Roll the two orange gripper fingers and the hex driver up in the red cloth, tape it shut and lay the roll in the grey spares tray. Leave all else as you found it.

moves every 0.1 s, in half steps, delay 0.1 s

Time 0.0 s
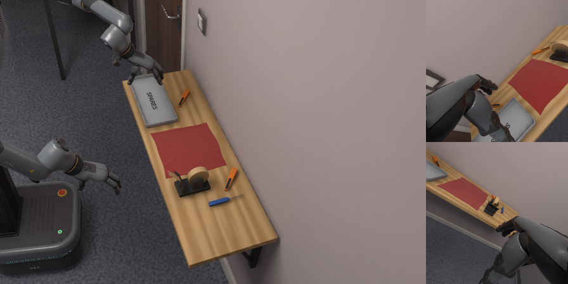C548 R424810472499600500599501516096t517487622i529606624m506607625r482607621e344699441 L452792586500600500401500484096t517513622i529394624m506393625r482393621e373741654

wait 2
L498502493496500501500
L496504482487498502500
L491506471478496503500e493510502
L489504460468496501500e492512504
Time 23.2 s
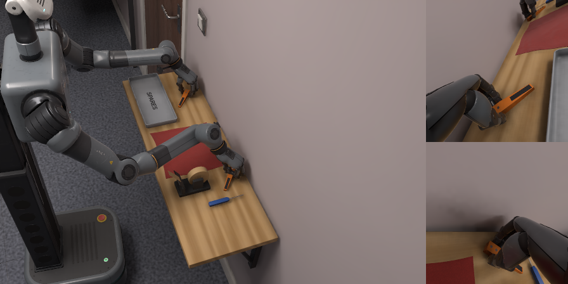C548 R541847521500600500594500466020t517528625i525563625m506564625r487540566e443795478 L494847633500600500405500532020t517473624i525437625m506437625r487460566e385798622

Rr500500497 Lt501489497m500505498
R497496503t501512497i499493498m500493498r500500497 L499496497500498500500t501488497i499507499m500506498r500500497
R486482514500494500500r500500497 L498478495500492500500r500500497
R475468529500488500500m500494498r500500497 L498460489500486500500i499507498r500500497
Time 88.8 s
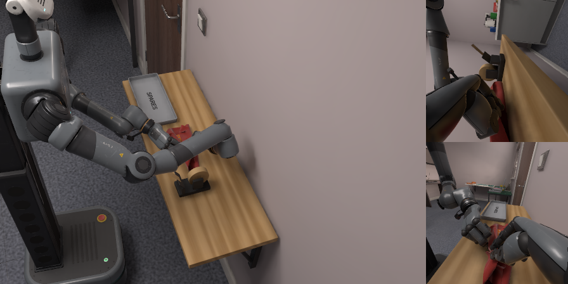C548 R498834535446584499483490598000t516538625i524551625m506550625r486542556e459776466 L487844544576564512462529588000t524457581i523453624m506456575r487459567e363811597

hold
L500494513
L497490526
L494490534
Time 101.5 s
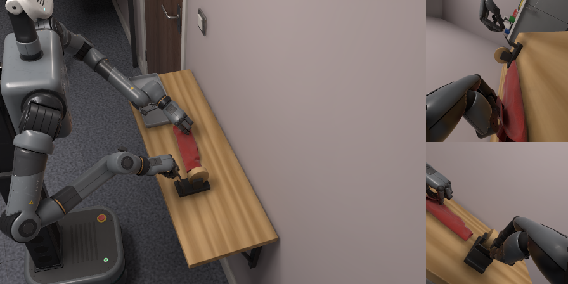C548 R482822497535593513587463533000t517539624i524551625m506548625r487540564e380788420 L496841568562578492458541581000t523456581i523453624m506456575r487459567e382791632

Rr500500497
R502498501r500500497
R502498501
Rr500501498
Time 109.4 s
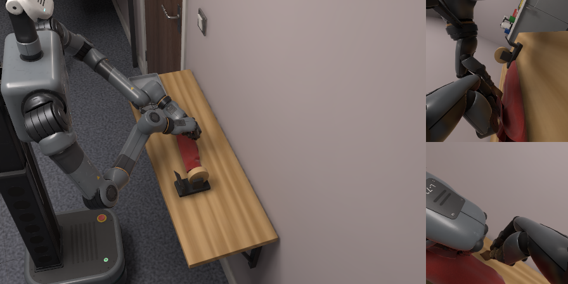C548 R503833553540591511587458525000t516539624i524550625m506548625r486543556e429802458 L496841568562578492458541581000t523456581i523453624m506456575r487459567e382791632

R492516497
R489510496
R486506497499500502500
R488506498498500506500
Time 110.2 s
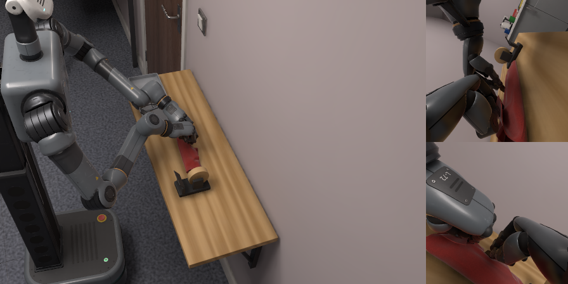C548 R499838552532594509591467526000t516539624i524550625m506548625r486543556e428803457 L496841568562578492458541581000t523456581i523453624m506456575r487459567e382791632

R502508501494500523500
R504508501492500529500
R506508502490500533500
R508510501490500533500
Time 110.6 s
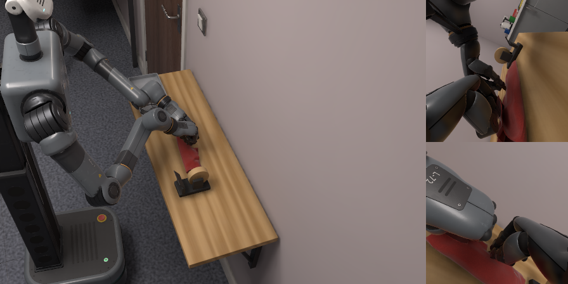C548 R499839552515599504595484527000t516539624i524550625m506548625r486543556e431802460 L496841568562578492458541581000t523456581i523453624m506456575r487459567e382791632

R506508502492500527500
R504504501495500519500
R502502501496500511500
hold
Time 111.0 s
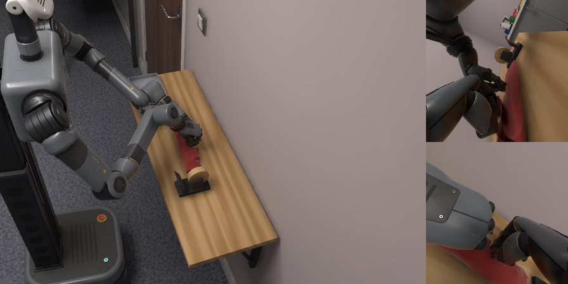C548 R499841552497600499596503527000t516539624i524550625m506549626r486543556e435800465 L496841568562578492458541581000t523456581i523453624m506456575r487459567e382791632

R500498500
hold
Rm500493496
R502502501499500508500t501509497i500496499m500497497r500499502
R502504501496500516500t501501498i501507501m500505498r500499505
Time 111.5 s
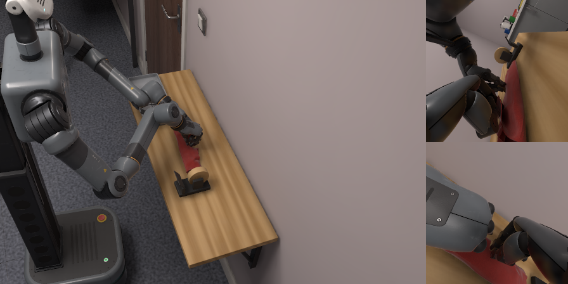C548 R499841553496600499596504527000t516539624i524550625m506549626r486543556e436800466 L496841568562578492458541581000t523456581i523453624m506456575r487459567e382791632

R504504501494500521500t500496500i501508500m500510499r500497507
R506502502494500523500t500495500i501509500m500510500r500499506
R504504501496500518500i501510499r500499505
R502506501497500508500i500504499r500500504
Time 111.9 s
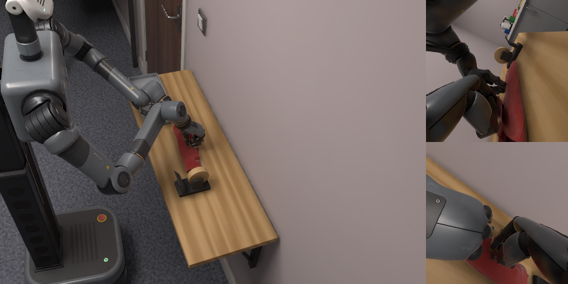C548 R499842553482598495595519527004t517536624i524556625m506557624r487541563e439798470 L496841568562578492458541581000t523456581i523453624m506456575r487459567e382791632

R500508500
R498510499499500502500i500498500
R498510499
R500514500e501498496
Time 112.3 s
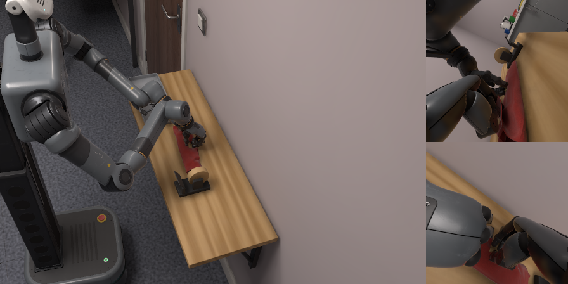C548 R499843553478597494594522526010t516534624i525560624m506560625r487541567e440797472 L496841567562578492458541581000t523456581i523453624m506456575r487459567e382791632

R500500500500500500500t501500500
hold
hold
hold
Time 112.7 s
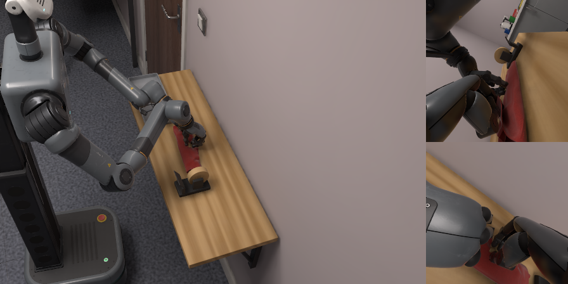C548 R499843553478597494594522526010t517534624i525559625m506560624r487541567e440797471 L496841567562578492458541581000t523456581i523453624m506456575r487459567e382791632

hold
hold
R494500498t500494500i501506500m500506500
R489500496t500487500i501514500m500513500
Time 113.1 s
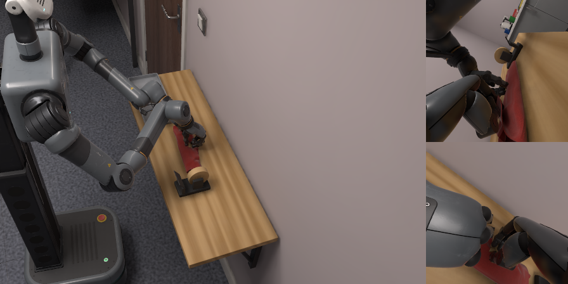C548 R499843553478597494594523526010t517534624i525559625m506560624r487541567e440797471 L496841567562578492458541581000t523456581i523453624m506456575r487459567e382791632

R485500495t500481499i502519499m500516500
R485500495t500486499i502518499m500511500
R489502496i501514499
R494502498t500501500i501509500m500501500
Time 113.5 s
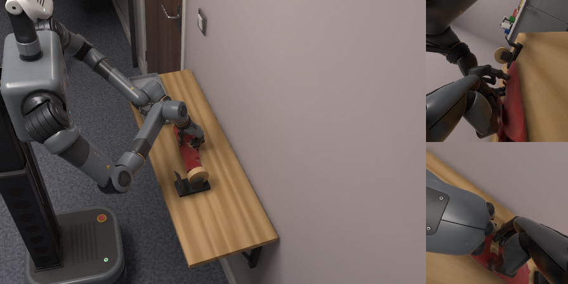C548 R497842552478597494594522527042t517517623i526575623m506575624r487541567e439798470 L496841567562578492458541581000t523456581i523453624m506456575r487459567e382791632

Rt500503501m500499500
R500502500i500504501
R500492500i500502501
R496484499i500501502m500499500
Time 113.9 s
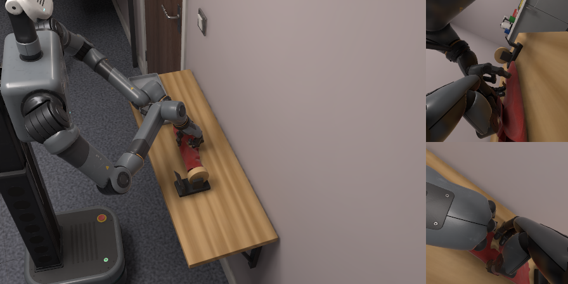C548 R496842552479598494594522527044t517518624i527580623m506576624r487541567e438798469 L496841568562578492458541581000t523456581i523453624m506456575r487459567e382791632

R487486495i500498501
R475494493i499494500
R475504493i499494500
R481510495
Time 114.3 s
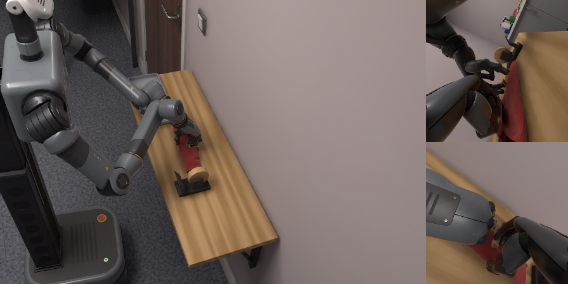C548 R493840551478597494594522526042t517518624i527579625m506575624r487541567e437799468 L496841568562578492458541581000t523456581i523453624m506456575r487459567e382791632

R491510497i500498500
R496506499
hold
hold
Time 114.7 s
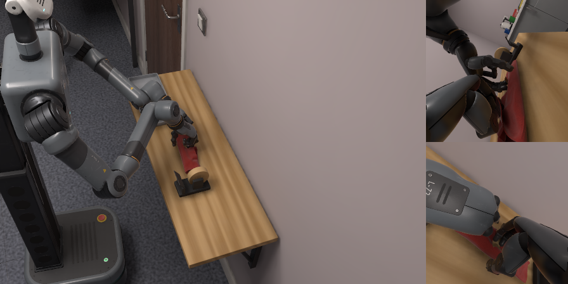C548 R490841550479598494594522527040t517518624i526575625m506574624r487541567e436800466 L496841568562578492458541581000t523456581i523453624m506456575r487459567e382791632

hold
Rm500501501
hold
R498508499
Rm500502500
hold
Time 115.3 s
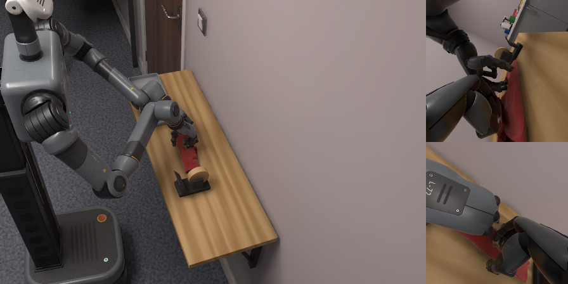C548 R490841550479598494594522526040t517518624i526575624m506574625r487541567e435800466 L496841567562578492458541581000t523456581i523453624m506456575r487459567e382791632

hold
hold
R501510498i500501501
hold
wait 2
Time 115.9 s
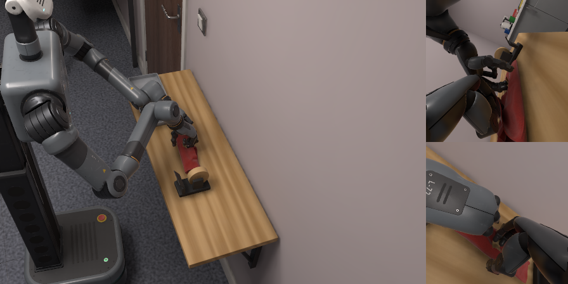C548 R490841550479598495594521527040t517518624i526574625m506575624r487541567e435800466 L496841567562578492458541581000t523456581i523453624m506456575r487459567e382791632

Rm500502501
R500496500499500502500i500503501
R496486499
R491486497i500502500m500501500
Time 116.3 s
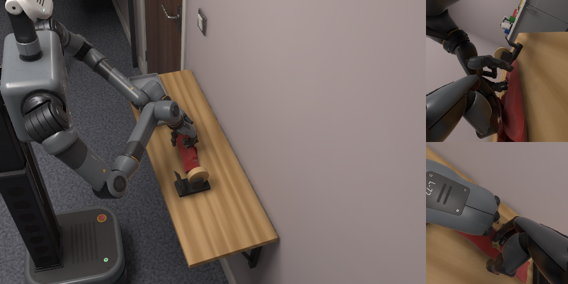C548 R490840550479598495594522527040t517518624i526575625m506576625r487541567e435800466 L496841567562578492458541581000t523456581i523453624m506456575r487459567e382791632

R479496492i500500499m500499499
R479510492i500499499
R489520496
R496520499
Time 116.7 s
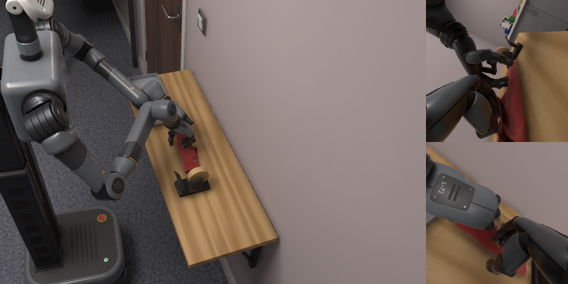C548 R487840549479598494594522526041t517518624i526576625m506576624r487541567e434801465 L496841568562578492458541581000t523456581i523453624m506456575r487459567e382791632

hold
R500498500
R502484501
R512478507
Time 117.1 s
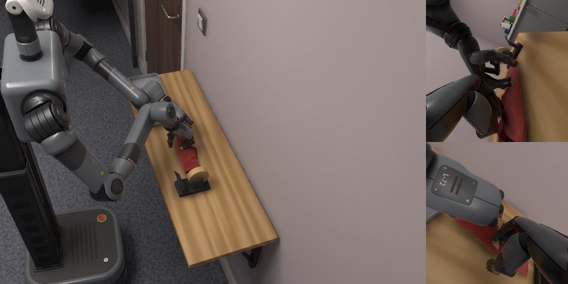C548 R487841549479598495594522526040t517518624i526575624m506575624r487541567e433801465 L496841568562578492458541581000t523456581i523453624m506456575r487459567e382791632

R531484513
R541498515
R541508515
R528516512
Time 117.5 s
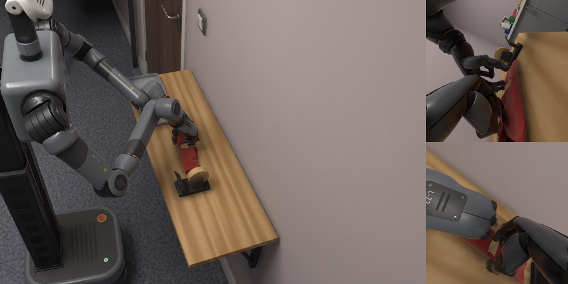C548 R492839551478597494594522526040t517518624i526575625m506575624r487541567e437799468 L496841568562578492458541581000t523456581i523453624m506456575r487459567e382791632

R513520505
R502518501
R498510499
hold
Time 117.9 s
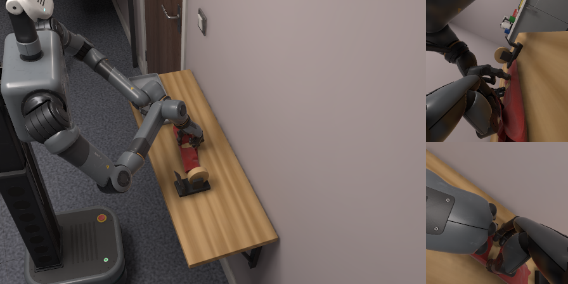C548 R496842553478597494594522527040t517518624i526575625m506575624r487541567e438799471 L496841568562578492458541581000t523456581i523453624m506456575r487459567e382791632

hold
hold
R498506499
hold
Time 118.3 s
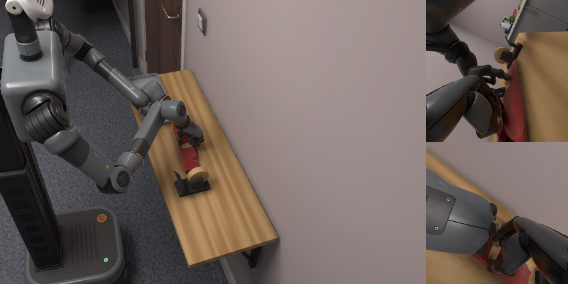C548 R496842553479598495594522527040t517518624i526574624m506575624r487541567e438799470 L496841568562578492458541581000t523456581i523453624m506456575r487459567e382791632

R498508499
hold
R496508499
Ri500502501
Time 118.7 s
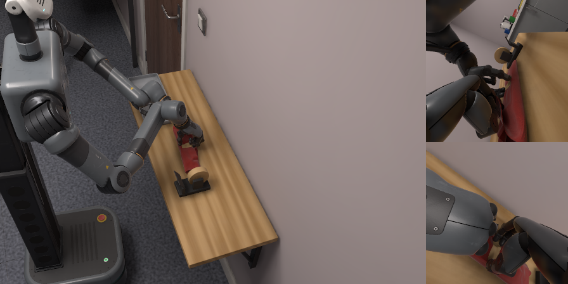C548 R496842553479598495594521527040t517518624i526574624m506575624r487541567e438799470 L496841567562578492458541581000t523456581i523453624m506456575r487459567e382791632

hold
hold
hold
hold
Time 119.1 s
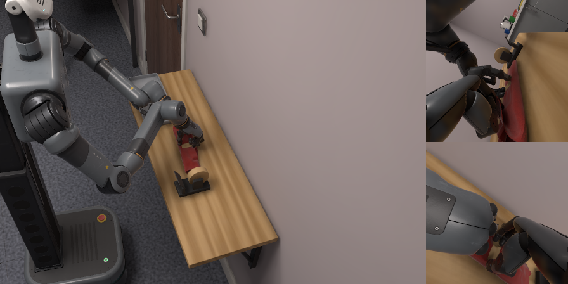C548 R496842553480598495594521527040t517518624i526574625m506575624r487541567e438799470 L496841567562578492458541581000t523456581i523453624m506456575r487459567e382791632

Ri500502500
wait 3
R497492497t500499500i500504501 L499500508497494508500
R498474495497498501500 L498500516493490512500
R501464479501494496500i500502500m500501500 L497500525491484518500
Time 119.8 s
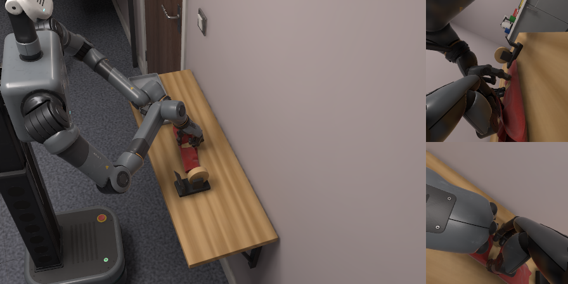C548 R496842553479598495594522527041t517518624i526576625m506575624r487541567e438799470 L496841568560579492456541580000t523456581i523453624m506456575r487459567e381791632

R504466459503488491500i500499500 L497500533489480524500
R507478439505484487500i500498499 L497500533489478524500
R510488427506480483500 L498498533492478521500
R509494422508478484500 L500498530493476519500
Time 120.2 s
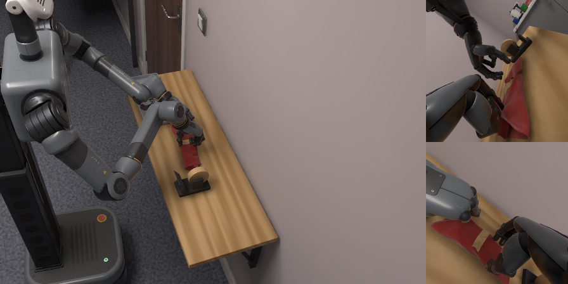C548 R497835545486599495593515534043t517518624i526577625m506576624r487541567e436798461 L495842574548587493440539570000t523456581i524452624m506456575r487459567e379791632

R510496425508480484500 L497496525493474519500
R509502441505484487500 L497492514494472517500i500501499
R504508461503490491500e480488455 L496488505496470516500i500501500
R503506480 L496484501496468516500
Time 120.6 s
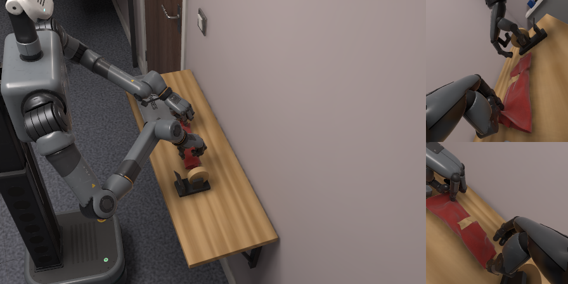C548 R500835530498600499588502548042t517518624i526576624m506576624r487541567e429797444 L494841580537593496423533555000t523456581i523453624m506456575r487460567e376795629

R500504494501498498500 L496484499496468516500
L496484499496468516500
R500500500 L494484498496468516500
L495484496496468516500
